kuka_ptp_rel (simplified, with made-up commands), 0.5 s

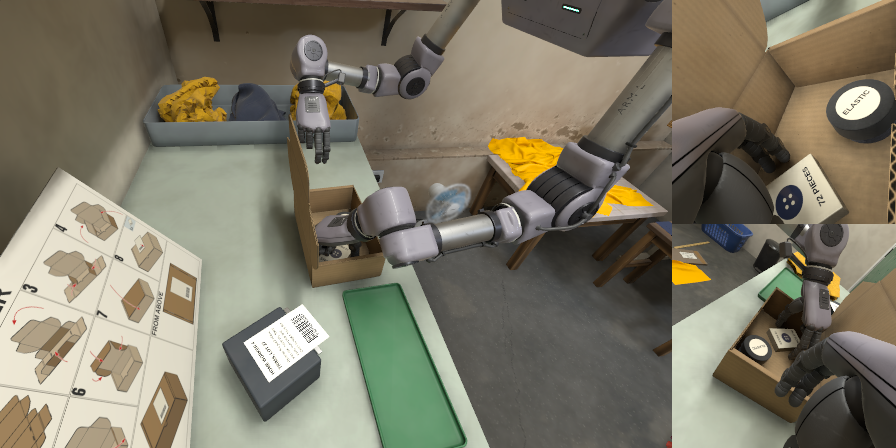R joints 15 10 87 -133 97 101, 454 -139 131, 0 0 -100, 9 100 0, 52, tips 15 13 125, 23 80 125, 5 80 126, -11 40 66, -27 37 60. L joints 6 4 81 -146 63 124, 473 110 21, 0 0 -100, -68 73 0, 77, tips 15 0 124, 25 -93 125, 5 -93 125, -11 -40 66, -27 -38 59. Torso joints 531. Base. Camera 628 547 566, -23 -68 -70, -96 26 7

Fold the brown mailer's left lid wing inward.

R: PTP_REL {A1 -0.06, A2 -0.27, A3 0.00, A4 -0.23, A5 -0.05, A6 0.00}
R: GRIP(51.9)
L: PTP_REL {A1 -1.40, A2 4.47, A3 14.86, A4 3.87, A5 8.23, A6 8.06}
L: GRIP(77.3)
